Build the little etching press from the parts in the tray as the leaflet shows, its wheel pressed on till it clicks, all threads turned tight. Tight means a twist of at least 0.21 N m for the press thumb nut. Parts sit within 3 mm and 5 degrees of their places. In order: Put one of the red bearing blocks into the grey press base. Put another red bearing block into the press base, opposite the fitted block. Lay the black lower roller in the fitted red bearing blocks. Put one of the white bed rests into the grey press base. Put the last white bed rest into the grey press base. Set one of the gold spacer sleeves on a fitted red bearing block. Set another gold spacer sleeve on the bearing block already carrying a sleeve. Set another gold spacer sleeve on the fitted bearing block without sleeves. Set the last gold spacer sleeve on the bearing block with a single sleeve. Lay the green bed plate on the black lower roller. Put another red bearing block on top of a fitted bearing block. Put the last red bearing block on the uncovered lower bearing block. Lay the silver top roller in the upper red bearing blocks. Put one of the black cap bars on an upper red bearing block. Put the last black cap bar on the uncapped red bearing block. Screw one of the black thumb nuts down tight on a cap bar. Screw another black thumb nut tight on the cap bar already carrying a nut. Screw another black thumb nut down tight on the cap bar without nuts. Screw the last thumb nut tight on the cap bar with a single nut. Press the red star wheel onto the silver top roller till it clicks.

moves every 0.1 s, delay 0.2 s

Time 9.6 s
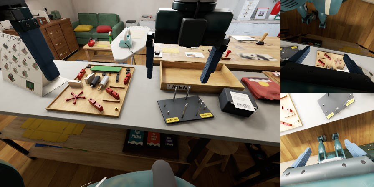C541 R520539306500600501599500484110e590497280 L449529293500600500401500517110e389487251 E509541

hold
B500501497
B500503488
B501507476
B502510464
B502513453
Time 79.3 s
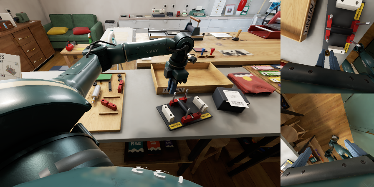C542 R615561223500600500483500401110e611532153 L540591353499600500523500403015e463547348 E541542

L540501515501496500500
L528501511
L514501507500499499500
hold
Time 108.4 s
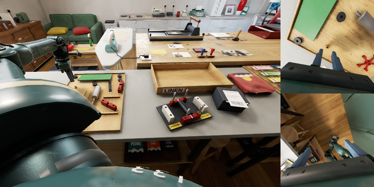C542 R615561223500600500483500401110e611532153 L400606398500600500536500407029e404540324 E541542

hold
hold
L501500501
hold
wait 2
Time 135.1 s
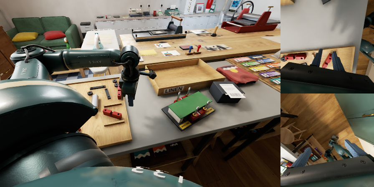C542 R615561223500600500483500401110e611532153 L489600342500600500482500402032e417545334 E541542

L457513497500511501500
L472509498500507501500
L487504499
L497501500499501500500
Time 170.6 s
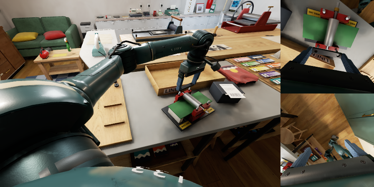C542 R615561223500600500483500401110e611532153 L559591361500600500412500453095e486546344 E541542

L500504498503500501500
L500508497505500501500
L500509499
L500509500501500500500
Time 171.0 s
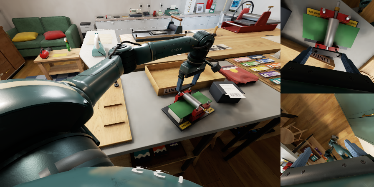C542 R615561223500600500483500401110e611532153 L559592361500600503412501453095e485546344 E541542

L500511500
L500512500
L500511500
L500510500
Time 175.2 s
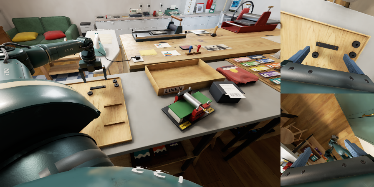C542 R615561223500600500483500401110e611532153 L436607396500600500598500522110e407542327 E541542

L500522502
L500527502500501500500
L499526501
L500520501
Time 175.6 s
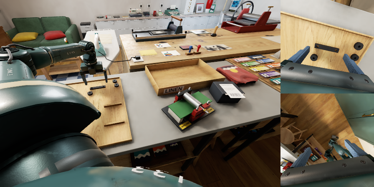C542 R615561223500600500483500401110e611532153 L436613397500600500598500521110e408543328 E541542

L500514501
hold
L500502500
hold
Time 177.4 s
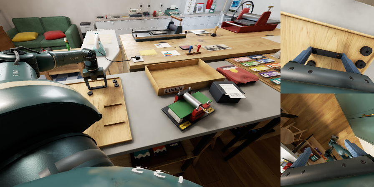C542 R615561223500600500483500401110e611532153 L436621397500600501598500521095e409545329 E541542

L517457493499499500500
L532468487499498500500
L547483481499497500500
L554492478499497500500
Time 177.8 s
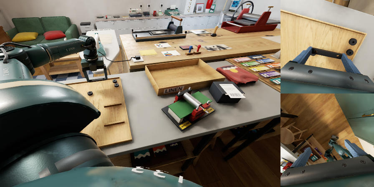C542 R615561223500600500483500401110e611532153 L441603395500600501598500522095e407542327 E541542

L555494477500497500500
L555494477500497500500
L554494477500497500500e517503515
L555495477499497499500
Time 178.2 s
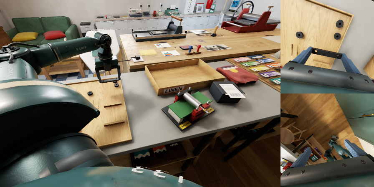C542 R615561223500600500483500401110e611532153 L463599385499600501597500526095e410543329 E541542

L555494477499497499500
L554495477499497500500
L554494478500497500500
L555494477500497500500
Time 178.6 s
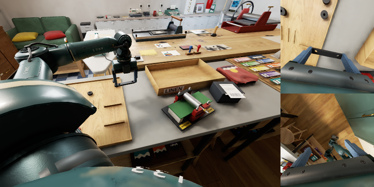C542 R615561223500600500483500401110e611532153 L486596374500600500595500530095e419545336 E541542

L555494477500497500500
L554494477500497500500e541501514
L554494477500497499500
L554495477500497499500
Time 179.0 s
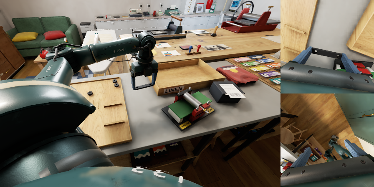C542 R615561223500600500483500401110e611532153 L510593364499600500594501535095e435548343 E541542

L555496476499497500500
L555497476499496500500
L554499476500497500500
L553500477501497500500
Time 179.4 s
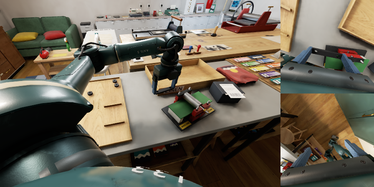C542 R615561223500600500483500401110e611532153 L533591353499600499592501539095e456549347 E541542

L554500477501497499500
L554500477500497499500
L550500478500497500500
L540500482500498500500
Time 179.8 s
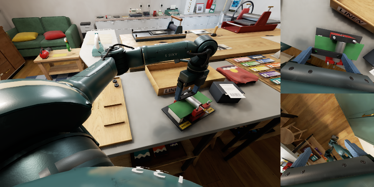C542 R615561223500600500483500401110e611532153 L556591343499600500590501544095e479549345 E541542

L528500487500498499500
L514500494
L505500498
hold
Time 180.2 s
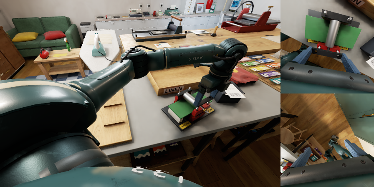C542 R615561223500600500483500401110e611532153 L571591336499600499588501547095e496548339 E541542

hold
hold
L499505503500500499500
L499509504500500498500
L499511503
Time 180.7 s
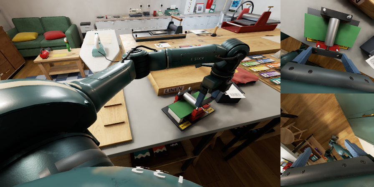C542 R615561223500600500483500401110e611532153 L572591336500600499588500547095e497548338 E541542

L500510501
L500511500
L500511500
L500512500
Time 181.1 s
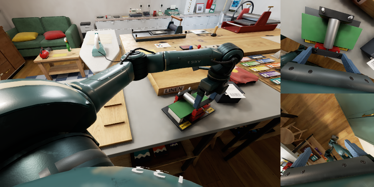C542 R615561223500600500483500401110e611532153 L572595337502600499588499547095e496550339 E541542

L500511500
L500507500
hold
hold
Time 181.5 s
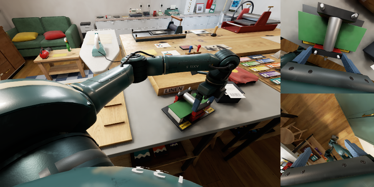C542 R615561223500600500483500401110e611532153 L572600337502600499588499547095e495553339 E541542

L500500500
hold
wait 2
L500500500500500500510
L500500500500500500508
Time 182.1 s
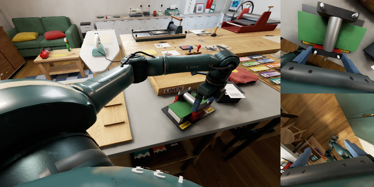C542 R615561223500600500483500401110e611532153 L572600337502600499588499547095e495553339 E541542

hold
hold
hold
L500489501
L499475501500499500460
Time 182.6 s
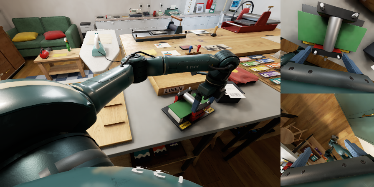C542 R615561223500600500483500401110e611532153 L572600337502600499588499547103e495553339 E541542

L491465505500497500460
L479463511500495500460
L466475521500492500460
L455490527500490501464
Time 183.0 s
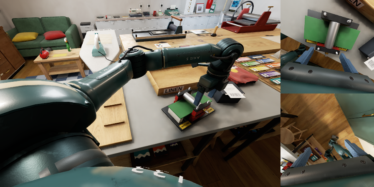C542 R615561223500600500483500401110e611532153 L569589338502600500587499549081e494548340 E541542

L449499529500489501500
L448500529500488501500
L449501529500488501500
L450504530500488502500
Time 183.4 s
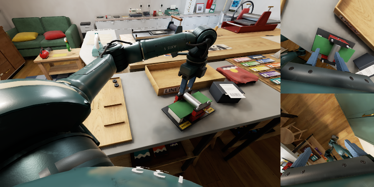C542 R615561223500600500483500401110e611532153 L550585350501600500579499562045e478546346 E541542

L450507530500488501500
L450509529500488501500
L449512529500488501500
L450515528500488500500
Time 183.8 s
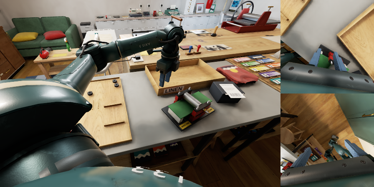C542 R615561223500600500483500401110e611532153 L528587363500600500566500575040e458547348 E541542

L451516528500488500500
L451516528501488501500
L451515529501488501500
L450515528500488500500
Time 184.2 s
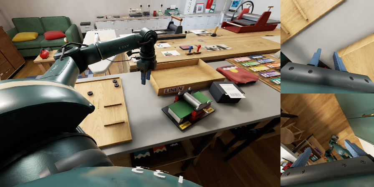C542 R615561223500600500483500401110e611532153 L507593376500600500551500586040e441549345 E541542

L450515528500488500500
L451516528500488500500
L452516527501488500500
L453515526501488500500
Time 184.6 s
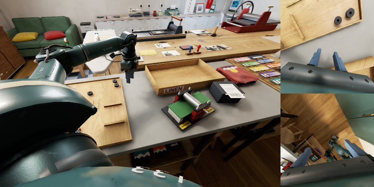C542 R615561223500600500483500401110e611532153 L486600388500600500535500594040e429549341 E541542

L461512522500490501500
L472508516500493501500
L485505509
L494502503501499500500
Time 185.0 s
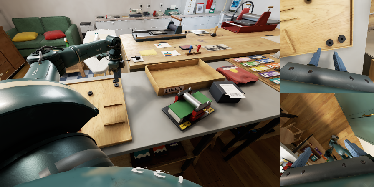C542 R615561223500600500483500401110e611532153 L468606399500600499519501598040e424549338 E541542

hold
hold
L500510500
L499520501
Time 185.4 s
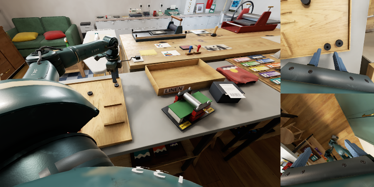C542 R615561223500600500483500401110e611532153 L466607401500600500518500598040e423549338 E541542

L498525500
L499523500
L500518500
L501512500
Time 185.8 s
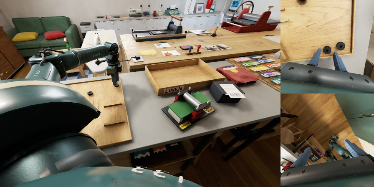C542 R615561223500600500483500401110e611532153 L465615401500600500518500598040e424551338 E541542

L500506500
L499502500
hold
L500500500500500500470
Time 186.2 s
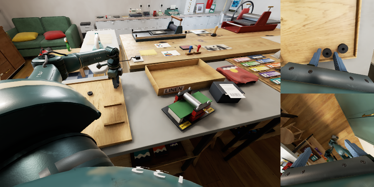C542 R615561223500600500483500401110e611532153 L465620401500600500518500598040e424552338 E541542

hold
hold
hold
hold
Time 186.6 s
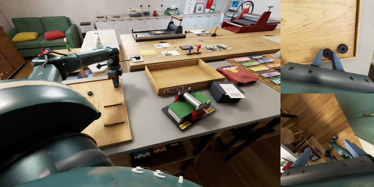C542 R615561223500600500483500401110e611532153 L465620401500600500518500598028e424552338 E541542

hold
L500485500
L501470500
L507458498e498486501
L516456495
